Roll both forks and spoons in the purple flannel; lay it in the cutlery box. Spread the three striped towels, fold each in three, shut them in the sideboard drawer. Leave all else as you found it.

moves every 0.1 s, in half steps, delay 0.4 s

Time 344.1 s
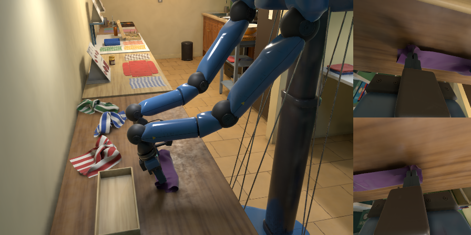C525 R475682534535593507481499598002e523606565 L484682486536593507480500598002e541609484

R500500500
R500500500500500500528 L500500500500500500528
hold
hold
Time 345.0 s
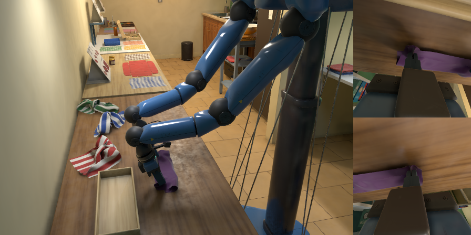C525 R474683534536593508481499598015e521605565 L483683486537593507480500598017e539607484

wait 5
R498494499499500502540 L500492500500500503540
R496486499499500504500 L496486499499500504500
R494478498497496510500 L494478498500504510500
R496472499495490514500 L494470498499510514500
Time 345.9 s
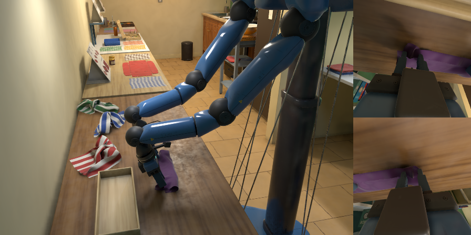C525 R474683534536593508481499598030e521605565 L483683486537593507480500598030e539607484

R499468502492480514500 L501470498500520517500
R502470501491472516500 L504472498502528517500
R506476502489468514500 L506476499504532518500
R509482502490468513500 L507482500505532516500
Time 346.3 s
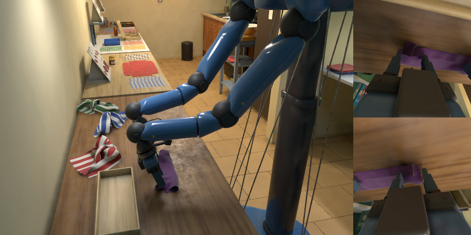C525 R473678534529595506477500597067e525609567 L482678485530595506484499599069e543611485

R507490500492468511500 L509490502503532512500
R507498500493466510500 L507496500503534510500
R509500502495464506500 L509500502502536507500
R510500500498464503500 L509500502502536504500
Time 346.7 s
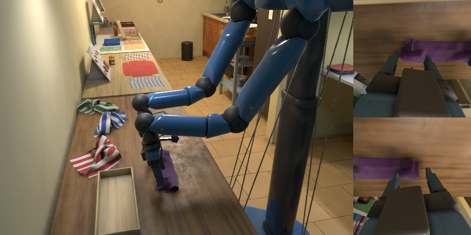C525 R474673534517598504455504589070e534615570 L483673485517598503507496600070e553616485

R508500499498464503500 L509500502502536504500
R508500499496464502500 L509500504502536504500
R511500498496464502500 L509500504502536504500
R512500497498464503500 L509500504502536504500
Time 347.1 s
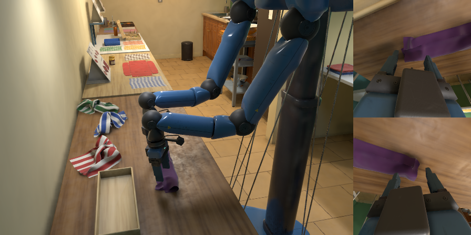C525 R476672534511599504432504574070e539617572 L485672485512599501534495594070e557618486

R511500496498464503500 L511500506502536504500
R512500494498464503500 L511500506502536504500
R512500494498464503500 L508500506501536506500
R510500493496464502500 L510500507501536506500
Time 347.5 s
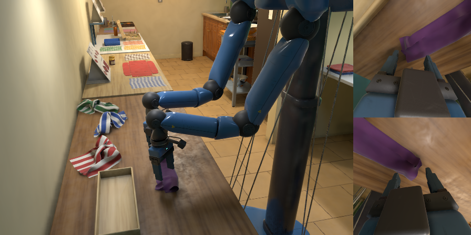C525 R478672533507600504414504551070e542619573 L487673486509600500560495580070e561620486

R513500492496464502500 L511500508502536504500
R514500491498464503500 L510500510502536504500
R514500491498464503500 L510500510502536504500
R512500491498466503500 L510500510502536504500
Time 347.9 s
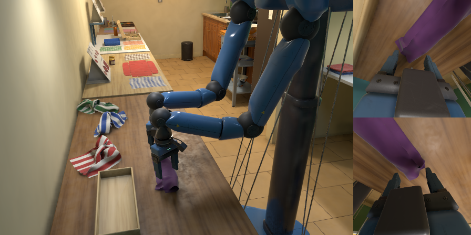C525 R480673532504600503403503525070e545620573 L489673488505600499580497560070e566622487

R512500491496468502500 L510502510500532503500
R512500491496472502500 L508500509500526503500
R508500493498480503500 L505500506502518501500
R505500496499488502500 L505500504502512501500
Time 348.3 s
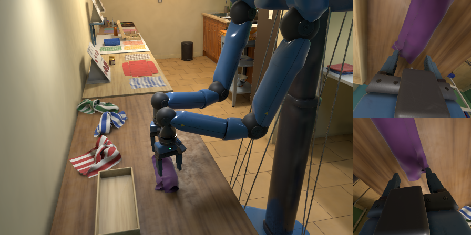C525 R483673530501600502400501497070e548621574 L491673490502600499594499535070e569623487

hold
hold
hold
R501504498500500500496 L499504502
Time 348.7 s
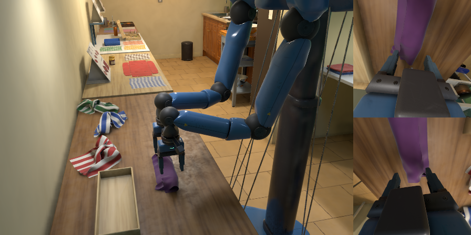C525 R485673529499600500402499481070e550622575 L492673491500600500598500520070e572624487

R502510497 L499508504
R505516494 L500516507
R504522491 L498522509
R504524491 L498524509
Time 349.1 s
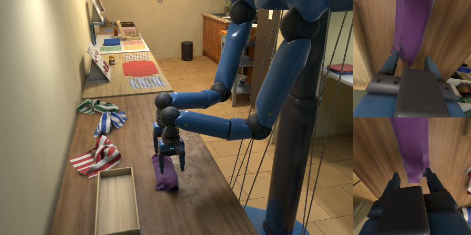C525 R485673528500600500402499481070e550622575 L492673491500600500598500520070e572624487

R503524492 L497524508
R502524494 L499524504
R500522497 L500522503
R500520500 L502522501
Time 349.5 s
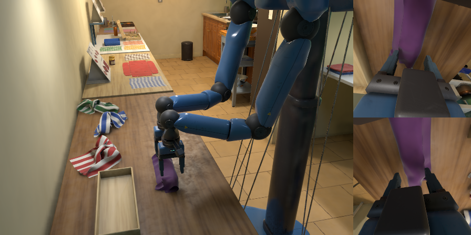C525 R486677527500600500402500481066e550622575 L492677493500600500598500520070e572624488

R500520500 L502520501
R500518500 L502518501
R500514500 L500514500
R500510500 L500510500
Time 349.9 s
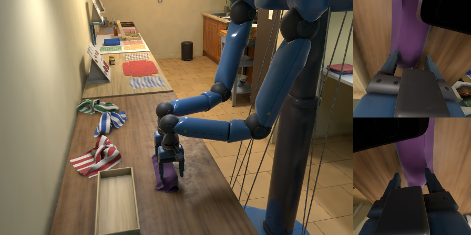C525 R486683526500600500402500481066e550622574 L492683494500600500598500520070e572624488

R500506500
L500502500
L500502500
hold
